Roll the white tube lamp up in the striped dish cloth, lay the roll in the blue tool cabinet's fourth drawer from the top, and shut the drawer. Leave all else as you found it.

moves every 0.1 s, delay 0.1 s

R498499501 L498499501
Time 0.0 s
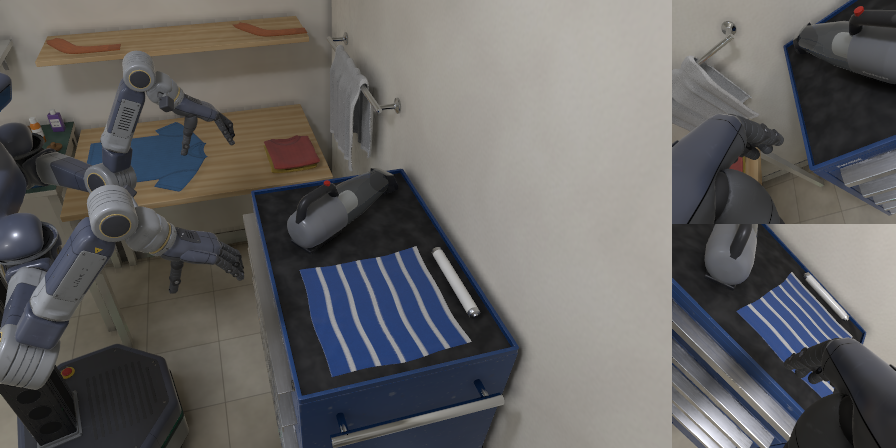C540 R440676420500600500589500545096t515488623i521606624m504606625r487607622l472604602e372679378 L423668524500600500411500455096t515512623i521394624m504394625r487393622l472396602e363683510

R498497501 L498497501
R499491501e501493500 L498492501e500492500
R499484500e500485500 L499485500e500485500
R498478500e501480501 L498478500e500479500
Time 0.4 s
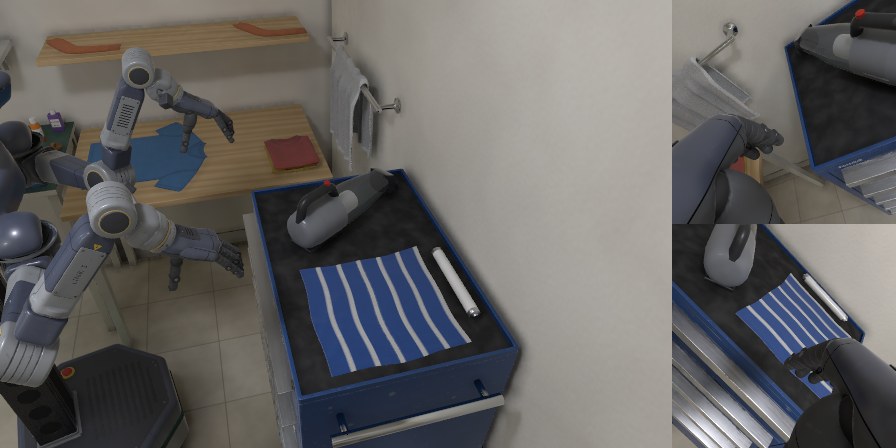C540 R440673420500600500589500545096t515488623i521606624m504606625r487607622l472604602e372678378 L423665524500600500411500455096t515512623i521394624m504394625r487393622l472396602e363681510

R498474500e502478501 L498475501e500475501
R498475501e502477501 L498475501e500476501
R498477501e501479500 L499477501e500478500
R499478501e500479500 L499478500e500479500
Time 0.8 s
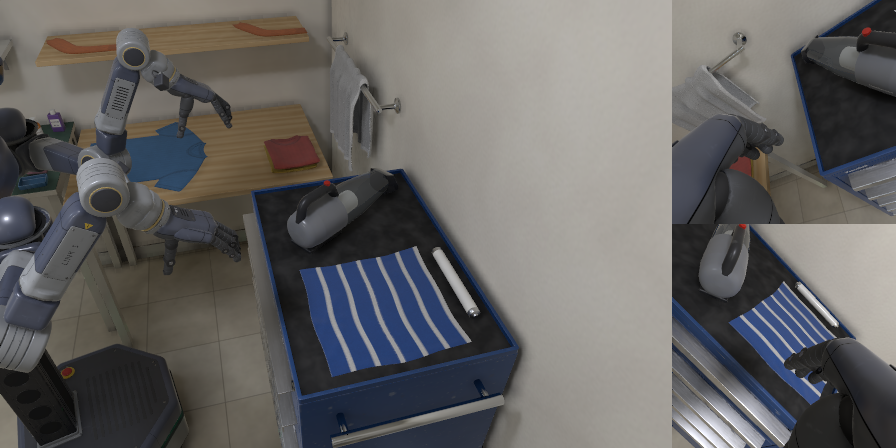C540 R440663420500600500589500545096t515488623i521606624m504606625r487607622l472604602e372668379 L423654524500600500411500455096t515512623i521394624m504394625r487393622l472396602e363671511

R499477500e500478500 L498477500e500478500
R498477500e500478500 L498478501e500478500
R498478501e501480500 L498478501e500479500
R498480501e500481500 L498481500e500481499
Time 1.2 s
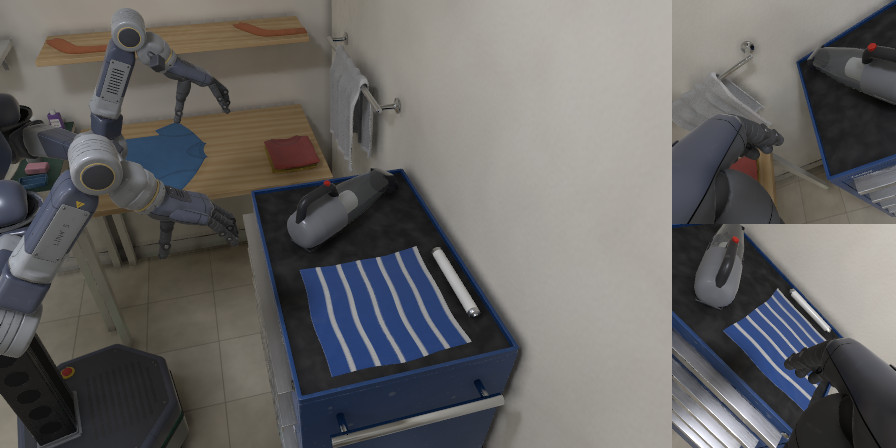C540 R440653420500600500589500545096t515488623i521606624m504606625r487607622l472604602e372658379 L423644524500600500411500455096t515512623i521394624m504394625r487393622l472396602e363661511

R498486501e499485499 L498486500e500487498
R498493500 L498493501
hold
hold
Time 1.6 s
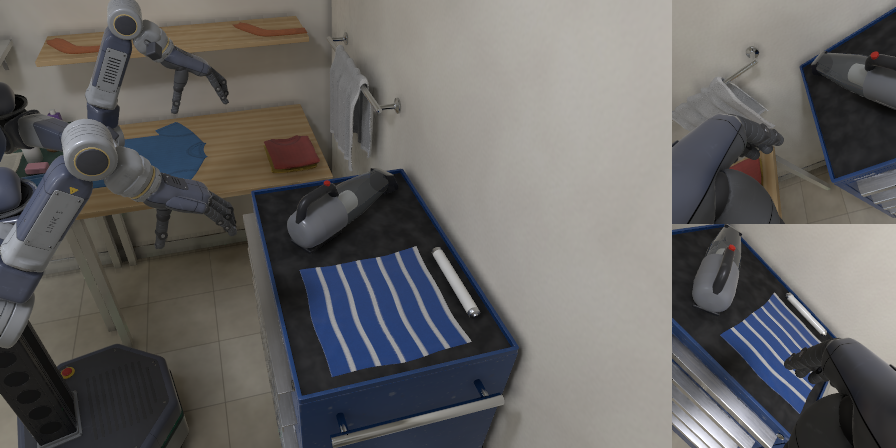C540 R440648420500600500589500545096t515488623i521606624m504606625r487607622l472604602e372651378 L423639524500600500411500455096t515512623i521394624m504394625r487393622l472396602e363655510

R499498501
hold
L498499500
Re507506502
Re516515505
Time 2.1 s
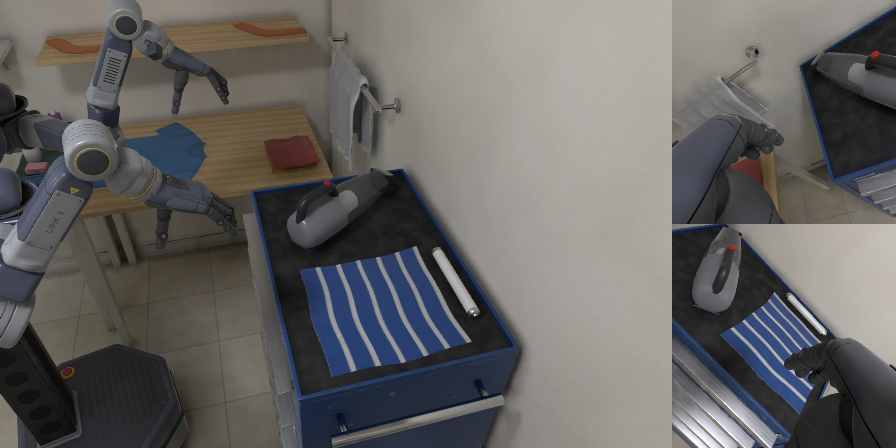C540 R440648420500600500589500545096t515488623i521606624m504606625r487607622l472604602e372651378 L423640524500600500411500455096t515512623i521394624m504394625r487393622l472396602e363655510

Re521518508
Re516514507
hold
hold
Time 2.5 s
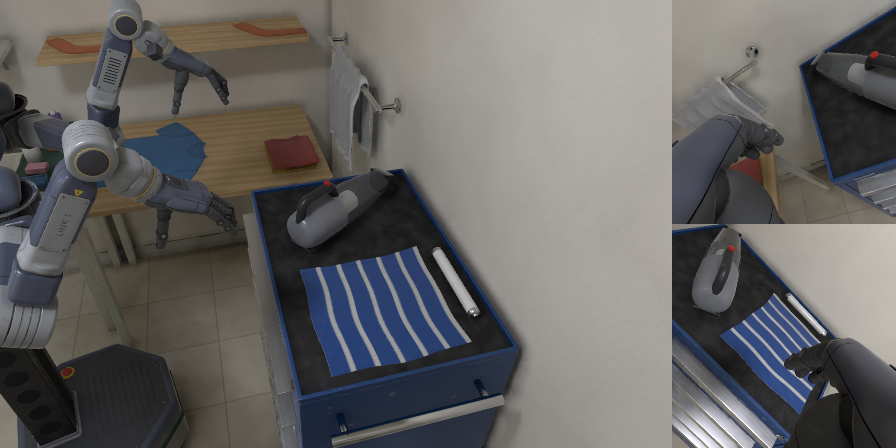C540 R440648420500600500589500545096t515488623i521606624m504606625r487607622l472604602e379658381 L423640524500600500411500455096t515512623i521394624m504394625r487393622l472396602e363655510

hold
B501499499
B504493497
B509485494
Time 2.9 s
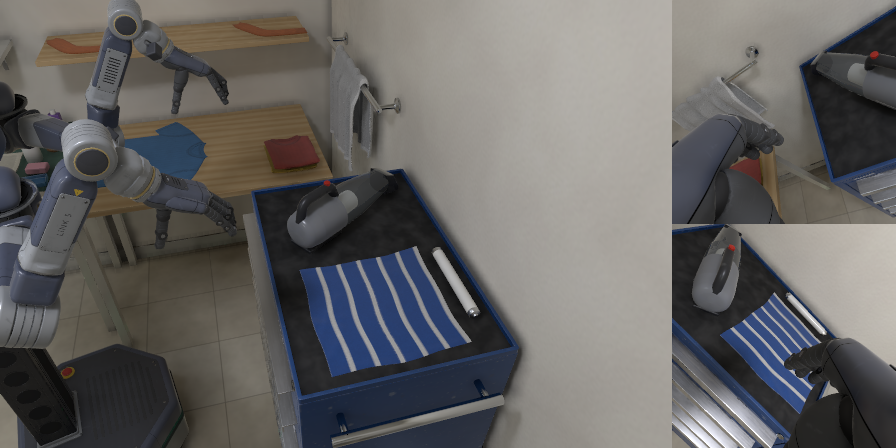C540 R440648420500600500589500545096t515488623i521606624m504606625r487607622l472604602e379658381 L423640524500600500411500455096t515512623i521394624m504394625r487393622l472396602e363655510

B514476491
B519468487
B524460484
B527454482
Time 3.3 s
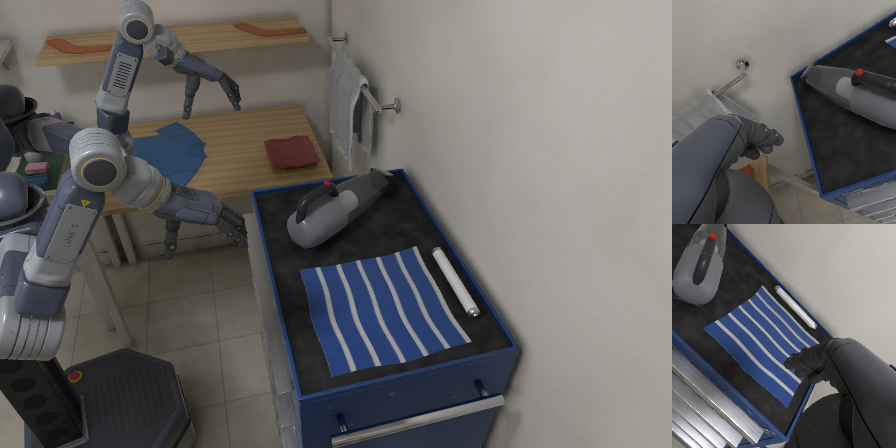C540 R447648410500600500590500543096t515488623i521606624m504606625r487607622l472604602e386658373 L433639515500600500410500457096t515512623i521394624m504394625r487393622l472396602e373655502

B530450480
B531447479
B532444478
B533443478
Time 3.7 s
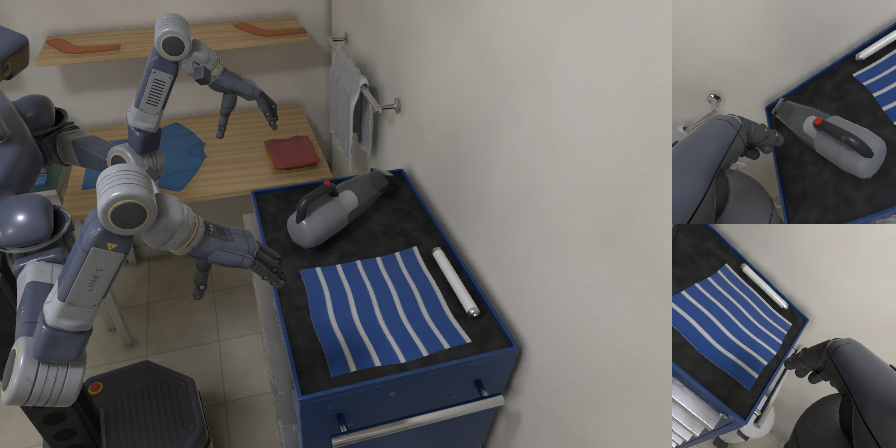C540 R465648387500600500593500537096t515488623i521606624m504606625r487607622l472604602e400658354 L457640492500600500407500463096t515512623i521394624m504394625r487393622l472396602e396655484

B533444478
B531447478
B529451480
B526455482
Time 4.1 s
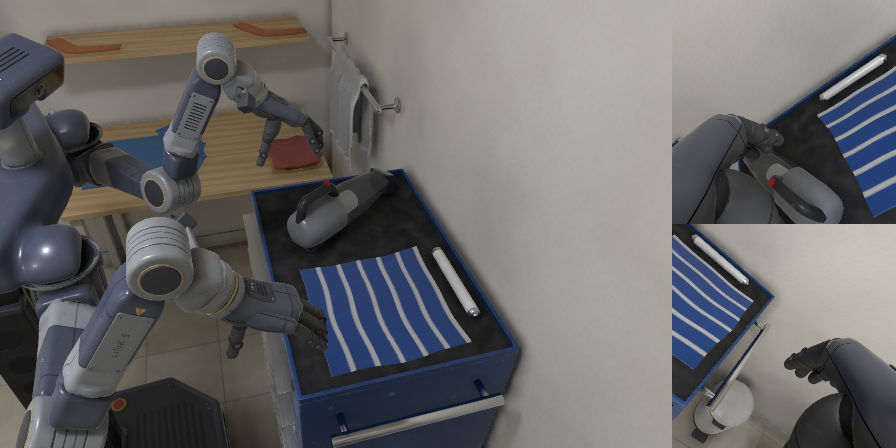C540 R482649359500600500595500531096t515488623i521606624m504606625r487607622l472604602e415658331 L482640465499600500405500469096t515512623i521394624m504394625r487393622l472396602e419655461

B523461485
B519469487
B514477490
B509485494
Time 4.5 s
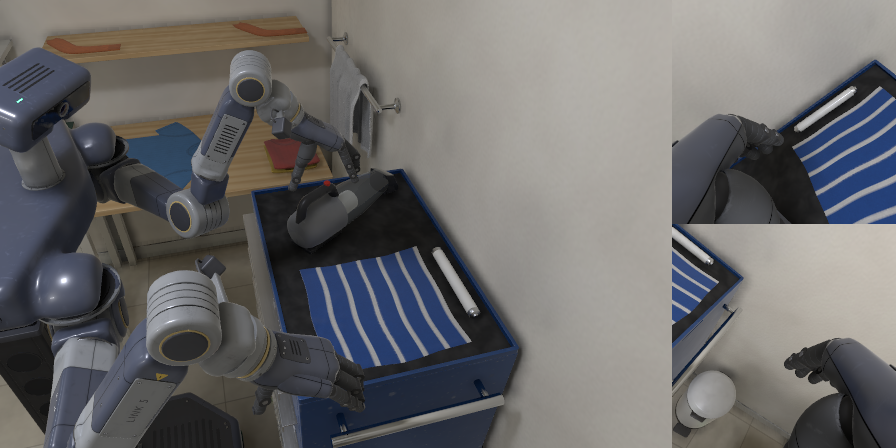C540 R493648339500600500597500526096t515488623i521606624m504606625r487607622l472604602e424657314 L497640445500600500403500474096t515512623i521394624m504394625r487393622l472396602e435655444

hold
hold
hold
hold
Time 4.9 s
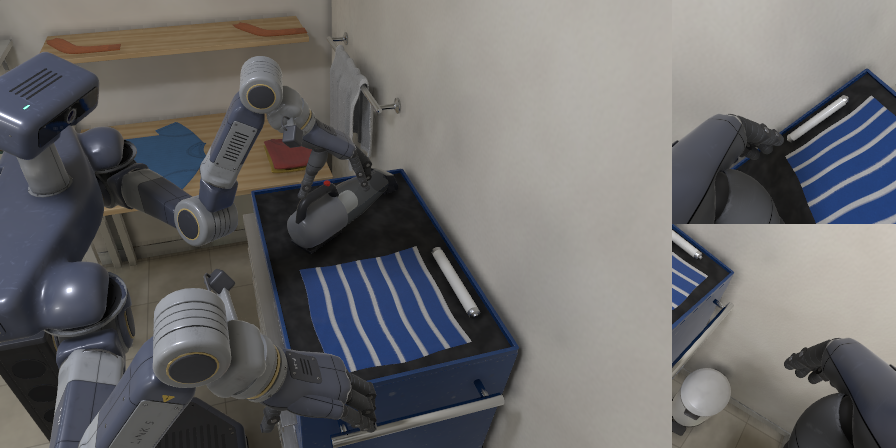C540 R495648335500600500597500525096t515488623i521606624m504606625r487607622l472604602e426657311 L501640441500600500403500475096t515512623i521394624m504394625r487393622l472396602e439655440

hold
hold
hold
hold
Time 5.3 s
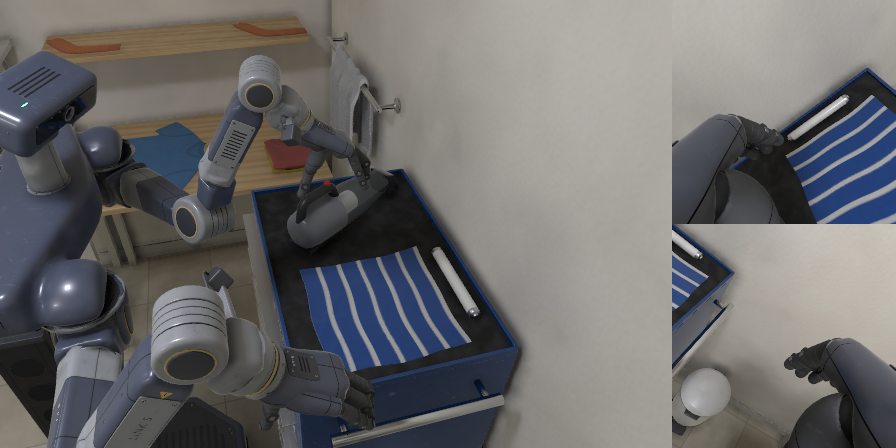C540 R495648335500600500597500525096t515488623i521606624m504606625r487607622l472604602e426658311 L501640441500600500403500475096t515512623i521394624m504394625r487393622l472396602e439655441

hold
R502501507t500507501i500493501m500492500r500493500l500495503e498498500 L495501508e498501496
R507505514500500499500t500512501i500488501m500488500r500488500l500491505e497495499 L493504515e496504494
R513508524501500498500t500512501i500486501m500488500r500488500l500491504e504499501 L489507526e495508493
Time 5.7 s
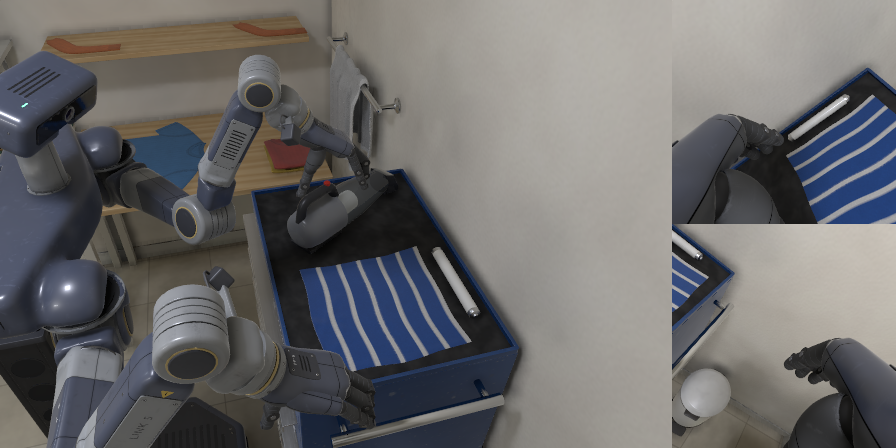C540 R495649336500600500597500525096t515490624i521604625m504604625r488605622l472603603e426657311 L500640442500600500403500475096t515512623i521394624m504394625r487393622l472396602e438656440

R518511533501500497500t500512500i500489500m500488500r500488500l501490504 L484509537e495508492
R522514541501500497500t500512500i500489500m500488500r500488500l501492503 L482511543e497508495
R524515544501500497500t500512500i500489500m500488500r500488500l500490502 L481511546e499506498
R525515544500500497500t500511500i500490500m500489500r500489500l500492501 L480512547e497501496
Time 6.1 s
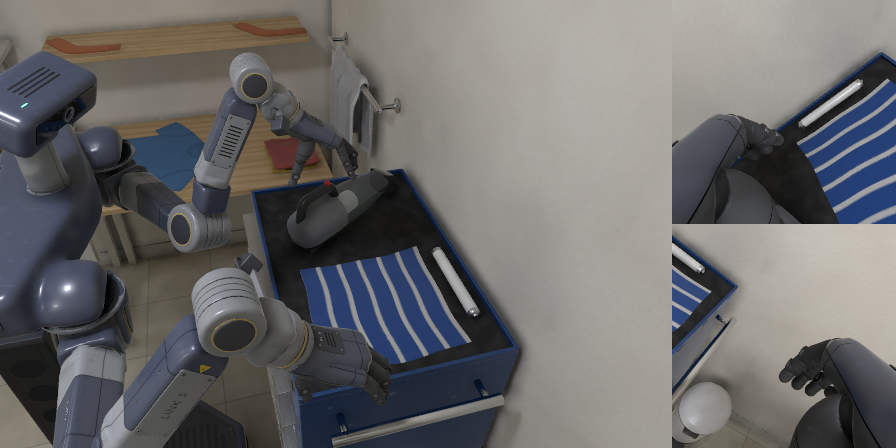C540 R504654350503600501597497525066t515506624i521587626m504588625r488588622l473591609e431658312 L494644457500600500403500475096t515512623i521394624m504394625r487393622l472396602e436659437

R525515544501500496500t500509500i500497500m500498500r500495500l500493500 L480511546e494493493
R524515544501500496500t500501500i500498500m500497500r500498500l500499500 L479511546e495489495
R524515543501500496500t500501500i500497500r500498500l500497500e530509518 L480511546e499488501
R524515544501500496500t501514498i500489499m500494499e531510521 L481512546e506492509
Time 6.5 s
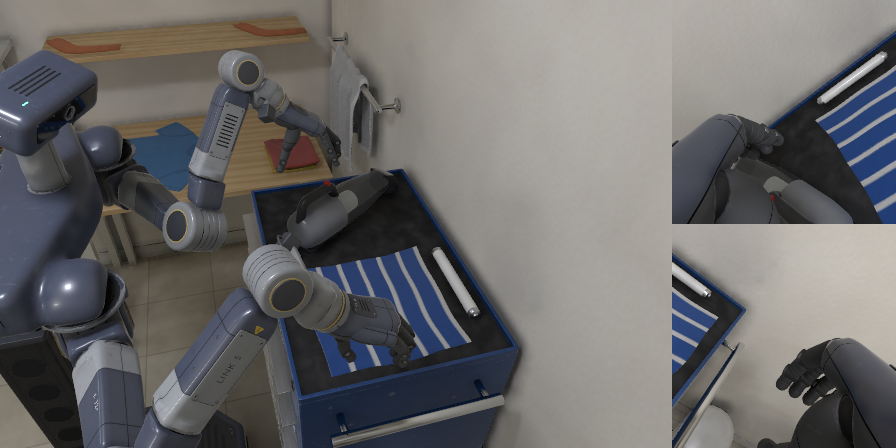C540 R516661369508600502596492525048t515517624i521579626m504580625r488579622l473582610e442659318 L486649477500600499403500475096t515512623i521394624m504394625r487393622l472396602e434657435

R525515545501500497500t500502500i500499500m500498500l500499500 L481512547e512496516
R525515545501500497500t500498500i500502500l500499500 L480511547e512492518
R524515544501501496500 L480511546e512490520
R524514543501501496500 L480511546e514492524
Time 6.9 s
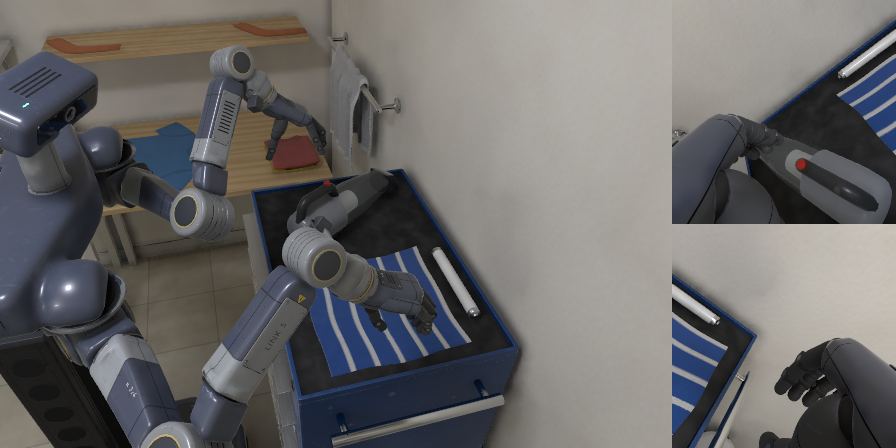C540 R528668389512599504596487525040t515520624i521575626m504576625r488577622l472580610e455661327 L478655498500600500403500475096t515512623i521394624m504394625r487393622l472396602e438654440

R524515543501500496500 L480511546e513489526
R525516543501500496500 L480512546500501500500e512487528
R525515544501500496500 L480512546e510484529
R524515544500500496500 L481511544e509486530
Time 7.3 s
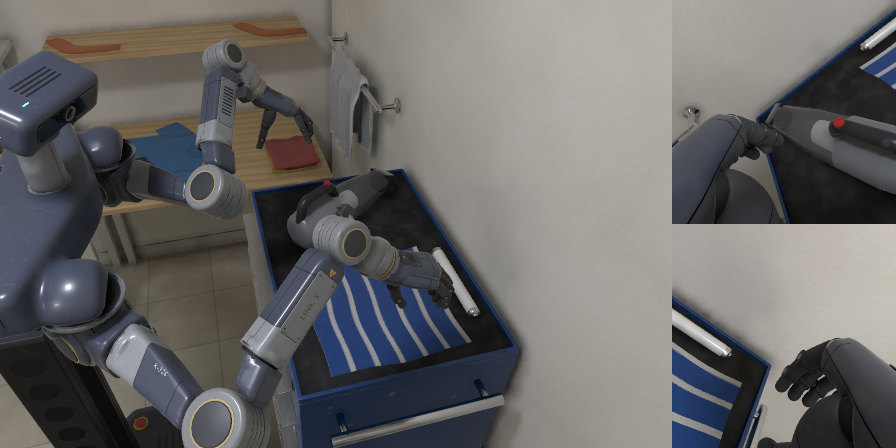C540 R538674406517598505595483524044t515517624i521576626m504576625r488577622l472579610e466662340 L471660516500600500403500475096t515512623i521394624m504394625r487393622l472396602e444648452

R524515543500500496500 L483509539e509492531
R525514543501500496500 L487507529e507497525
R525515543501500497500 L491504519e504498516
R523516539501500497500 L496502509
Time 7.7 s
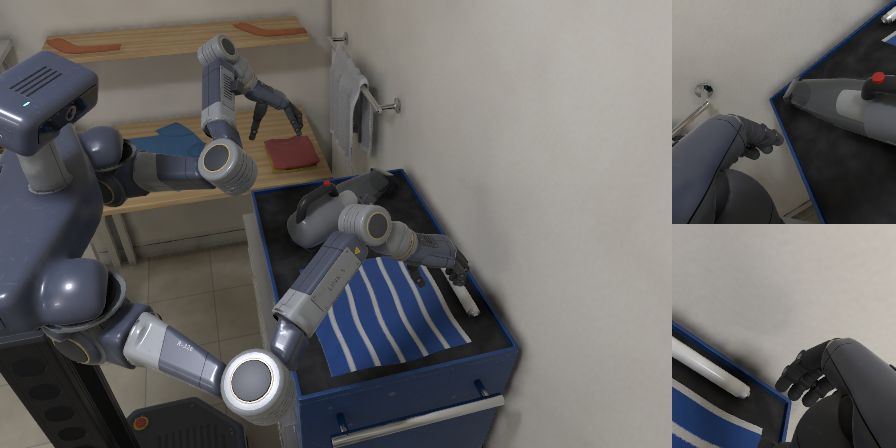C540 R552682428522597505594477524044t515517624i521576626m504576625r488577622l472579610e474664355 L464665535500600499403500476096t515512623i521394624m504394625r487393622l472396602e448643465

R521517535501500497500 L498500502
R518518529
R514519524501501498500
R512520521
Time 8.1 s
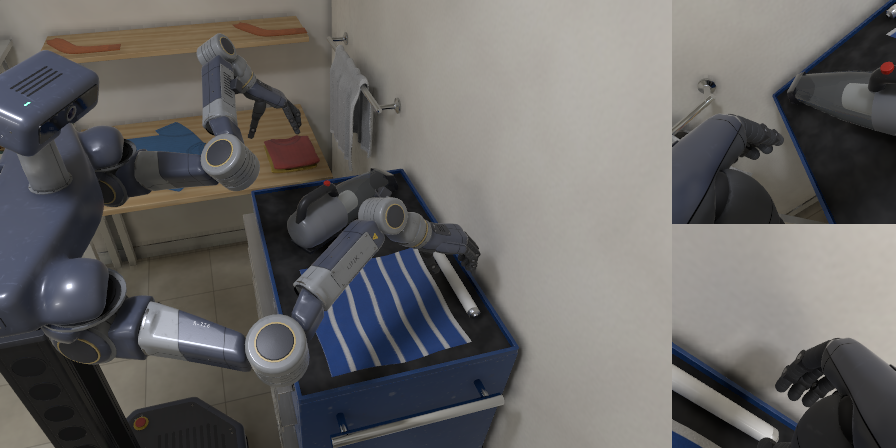C540 R562690444525597506594474524044t515517624i521576626m504576625r488577622l472579610e479666372 L463665538500600500403500476096t515512623i521394624m504394625r487393622l472396602e448643467

R511520519500500499500
R510519518
R509517516
R506512511
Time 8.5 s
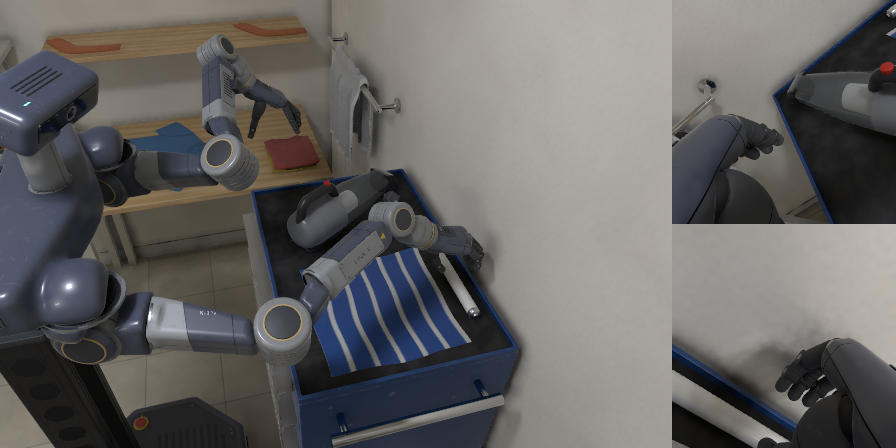C540 R568699453526596506593473524044t515517624i521576626m504576625r488577622l472579610e479669383 L463665538500600500403500476096t515512623i521394624m504394625r487393622l472396602e448643467

R503507506
R501503503
hold
hold
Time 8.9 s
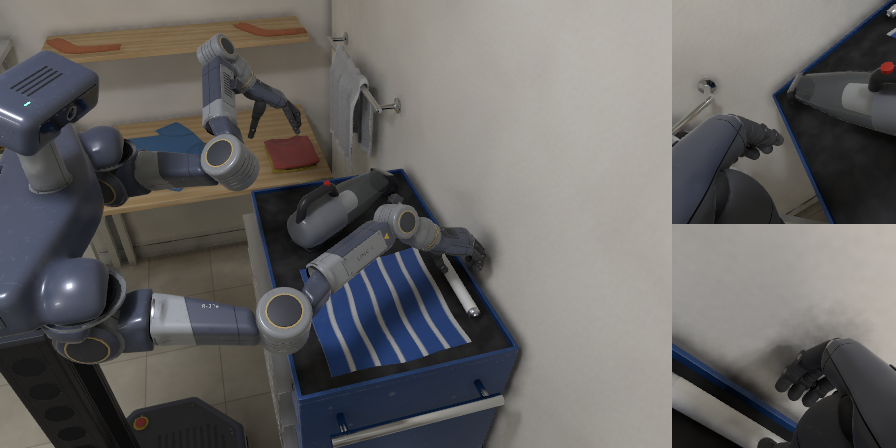C540 R570704457526596506593473524044t515517624i521576626m504576625r488577622l472579610e479671389 L463665538500600500403500476096t515512623i521394624m504394625r487393622l472396602e448643467

hold
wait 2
R497498499 L498499499
hold
hold
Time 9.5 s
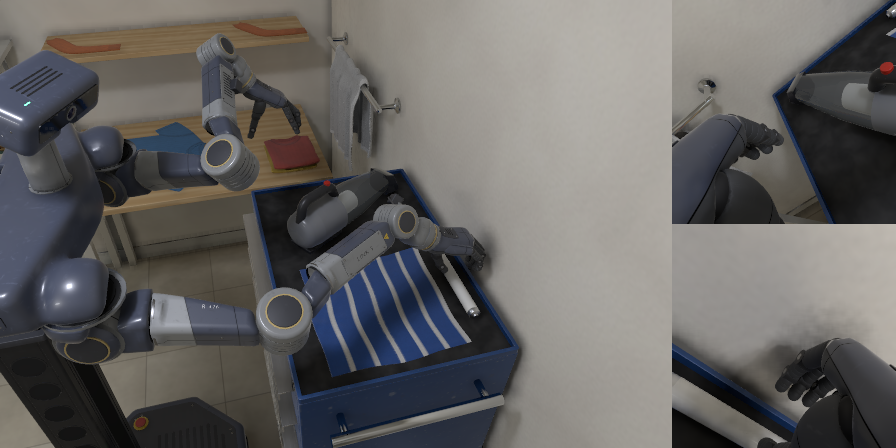C540 R570703457526596506593473524044t515517624i521576626m504576625r488577622l472579610e479671389 L463665538500600500403500476096t515512623i521394624m504394625r487393622l472396602e448643467

hold
R498502500
R498507500
R498512500
R498516501e499505502
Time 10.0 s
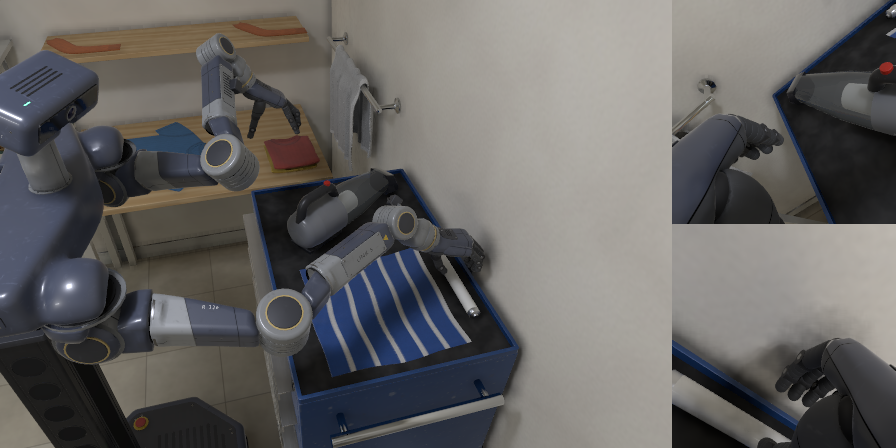C540 R570705457526596506593473524044t515517624i521576626m504576625r488577622l472579610e479671388 L463665538500600500403500476096t515512623i521394624m504394625r487393622l472396602e448643467

R498517501
R498515500
R498510500
R498505499
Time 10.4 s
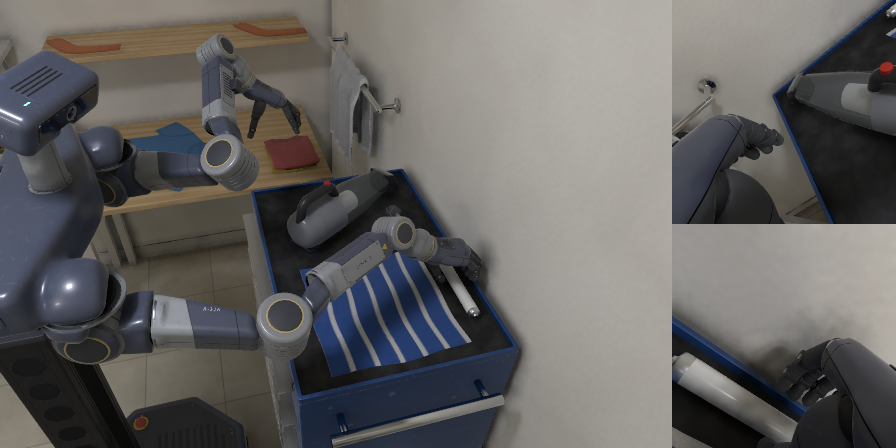C540 R569712457526596506593473524044t515517624i521576626m504576625r488577622l472579610e478674388 L463665538500600500403500476096t515512623i521394624m504394625r487393622l472396602e448643467

R499502499
hold
hold
Rt500504500i500495500m500496500r500496500l500498500
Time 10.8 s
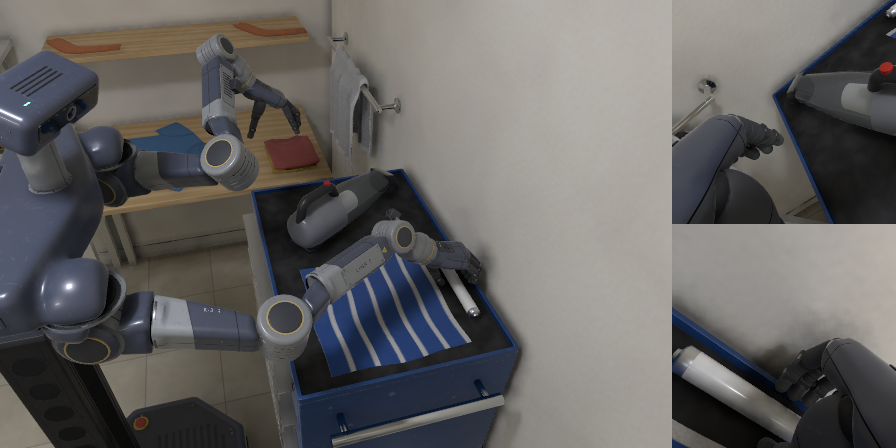C540 R570714457526596506593473524044t515517624i521576626m504576625r488577622l472579610e478675388 L463665538500600500403500476096t515512623i521394624m504394625r487393622l472396602e448643467

Rt500505500m500495500r500495500l500497500
Ri500495500m500495500r500495500l500497500
Rt500504500i500494500m500495500r500495500l500497500
Rt500504500i500495500m500495500r500495500l500497500
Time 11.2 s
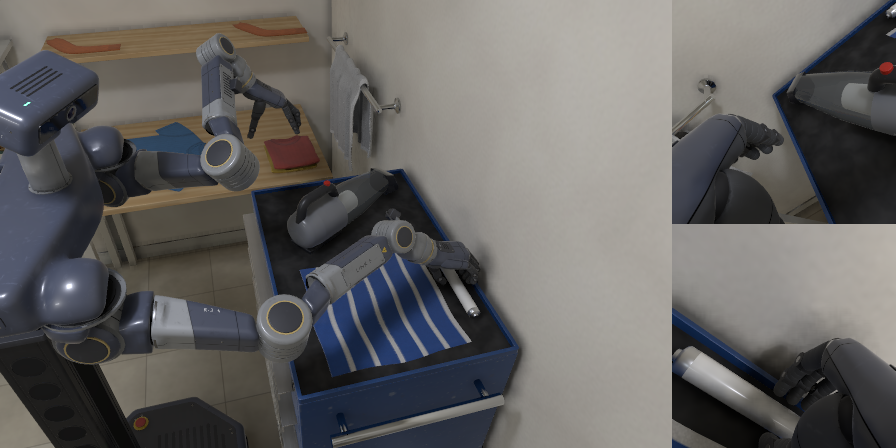C540 R570714457526596506593473524034t515522624i521571626m504571625r488572622l472576610e478675388 L463665538500600500403500476096t515512623i521394624m504394625r487393622l472396602e448643467

Ri500494500m500495500r500495500l500497500
Rt500504500i500494500m500495500r500495500l500496500
Rt500504500i500494500m500495500r500495500l500496500
Rt500504500i500494500m500495500r500495500l500496500
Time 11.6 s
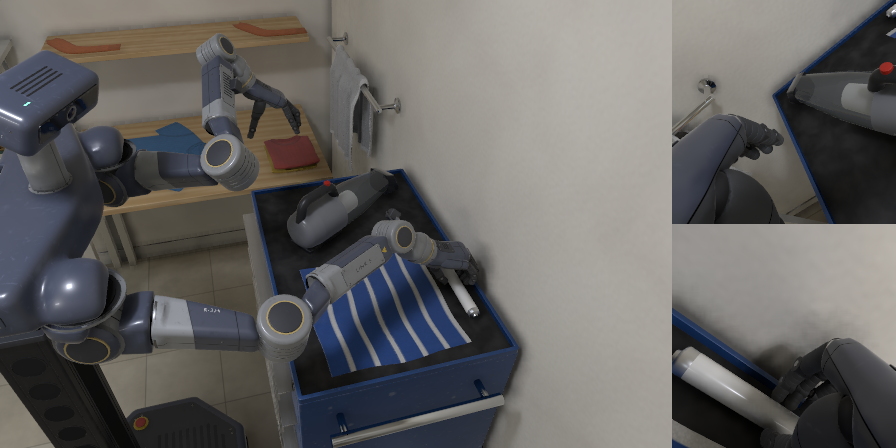C540 R570714457526596506593473524023t515526624i521564626m504565625r488565622l472572610e478675388 L463665538500600500403500476096t515512623i521394624m504394625r487393622l472396602e448643467

Rt500499500i500499500m500495500r500495500l500495500
Rt500508498i500495498m500498499r500494500l500489500
Rt501517495i500491497m500498498
Rt502524493i499489496m500496498r500497499
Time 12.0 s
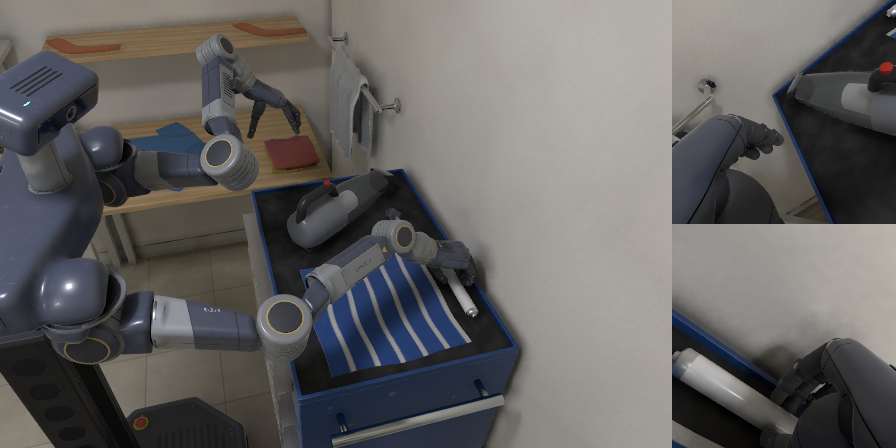C540 R570714457526596506593473524021t515526624i521561626m504562626r487560622l472563610e478675388 L463665538500600500403500476096t515512623i521394624m504394625r487393622l472396602e448643467

R497496499m500496498r500495498
R496492498i499488496m500495498l500499500
R493486497500500501500t501521493i500487496r501496498
R490482496500500502500t500521493
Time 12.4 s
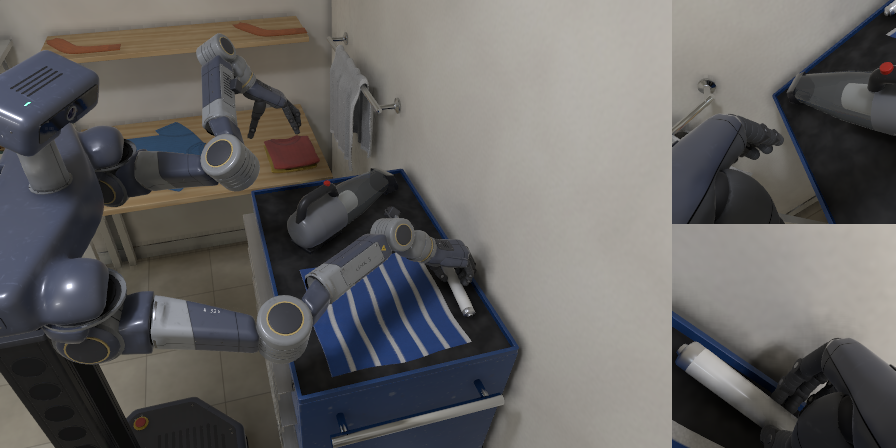C540 R569712457526596506593473524019t517528624i520562626m504562625r487559622l472559610e478675388 L463665538500600500403500476096t515512623i521394624m504394625r487393622l472396602e448643467

R485482494499499505500r501497499
R479485491497498509500
R474490489496497512500
R471494488496497514500e501491492
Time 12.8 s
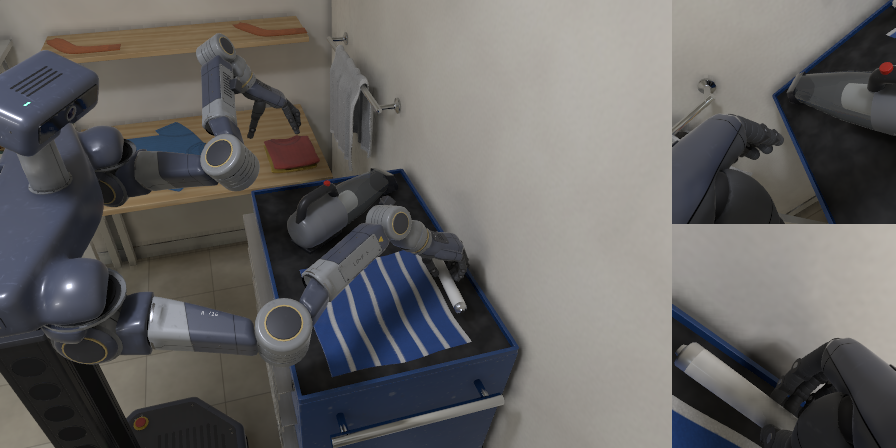C540 R561705454516599504595484526019t517528624i521562626m504562625r488560622l472558610e479671384 L463665538500600500403500476096t515512623i521394624m504394625r487393622l472396602e448643467

R470499486497498512500e500495486
R468502486498498508500e499503481
R468505486e498507477
R470507487499500502500e497507478
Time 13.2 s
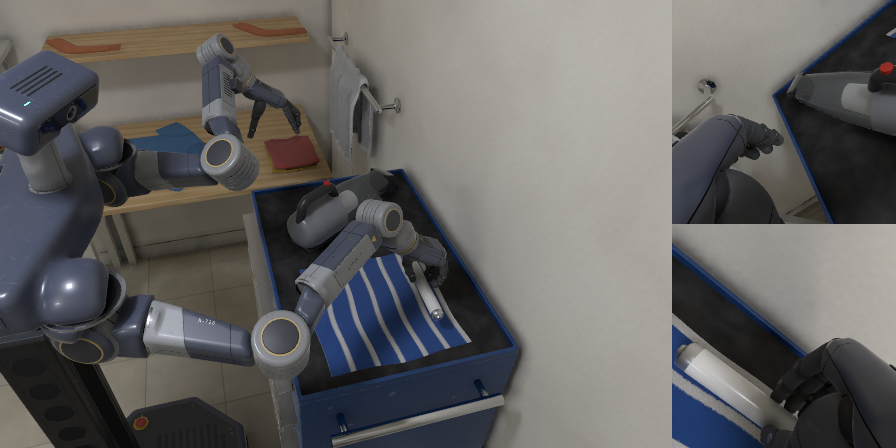C540 R547705448501600501595498530019t517528624i521562626m504562625r488560622l472558610e479670376 L463665538500600500403500476096t515512623i521394624m504394625r487393622l472396602e448643467

R477507490t498521493i499486495
R486504494
R493502498
R497500500
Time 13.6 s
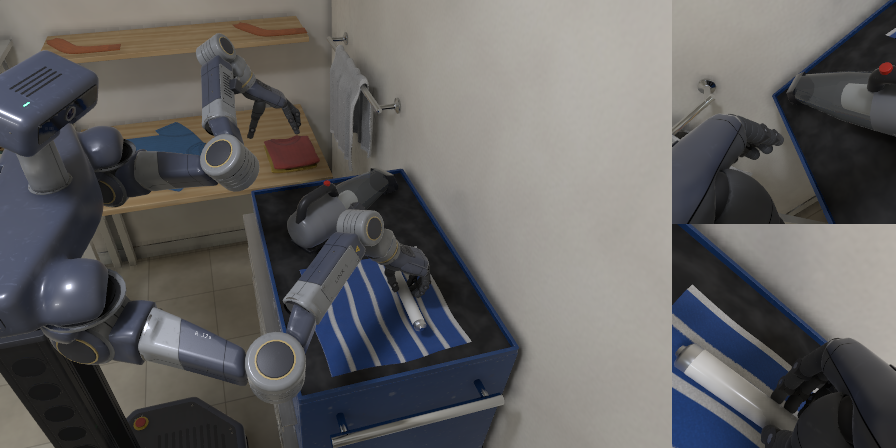C540 R539708444500600500595500530019t516528624i521562626m504562625r488560622l472558610e477673368 L463665537500600500403500476096t515512623i521394624m504394625r487393622l472396602e448643467

hold
hold
R499502500500499500500
R500505501
R501509501
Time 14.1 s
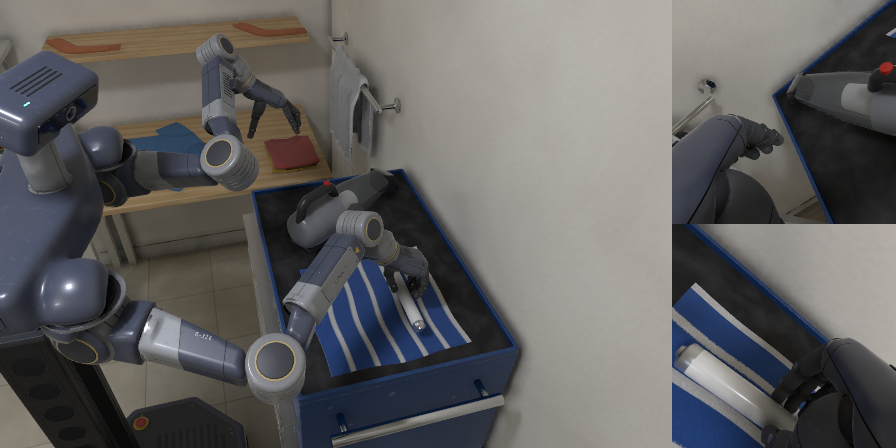C540 R539709444500600500595500531019t516528624i521562626m504562625r488560622l472558610e477674368 L463665537500600500403500476096t515512623i521394624m504394625r487393622l472396602e448643467

R500511501500499500500
R499509500
R499505499t499516496i500490497m501496499r500497499
R499502500t499505499i500496499m500499500r500499500
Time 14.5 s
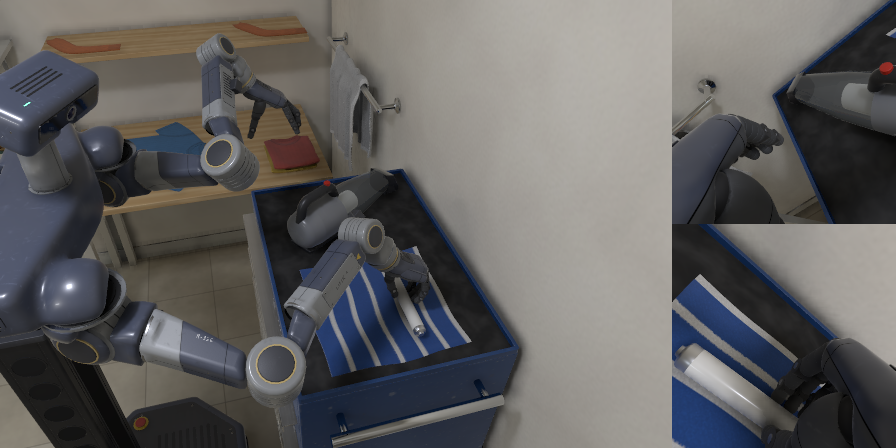C540 R539713444500600500595500531019t516528624i521562626m504562625r488560622l472558610e477676368 L463665538500600500403500476096t515512623i521394624m504394625r487393622l472396602e448643467

Rt500499500i500501500m500501500r500501500l500501500
Rt500498500i500502500m500502500r500502500l500503500
Rt500498500i500504500m500504500r500504500l500504500
Rt500497500i500504500m500505500r500505500l500505500
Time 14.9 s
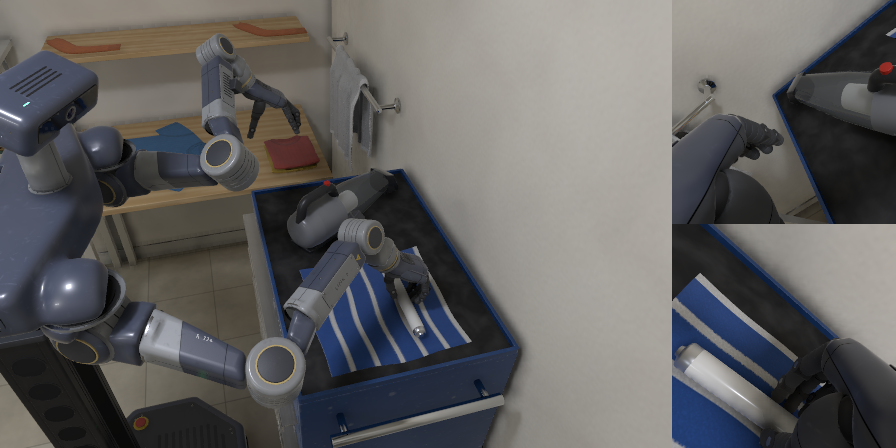C540 R539713445500600500595500531023t516526625i521564626m504563625r487561622l472560610e477676368 L463665537500600500403500476096t515512623i521394624m504394625r487393622l472396602e448643467

Rt500492500i500510500m500509500r500509499l500510500
Rt499495500i500508500r500510499l500510500
Rl501510500
Rt499500500i500501500r500504500
